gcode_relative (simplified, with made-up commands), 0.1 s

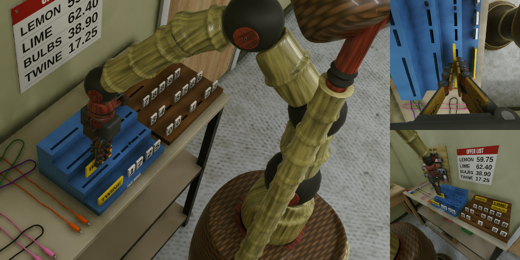R 452 227 122, 1 -1 -100, -97 -22 0, 5. Camera -227 766 1302, 39 -52 -76, -66 -73 17

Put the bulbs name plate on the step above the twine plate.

G91 G1 X-2.7 Y3.9 Z-2.3 A0.0 B0.0 C0.0 S0.0
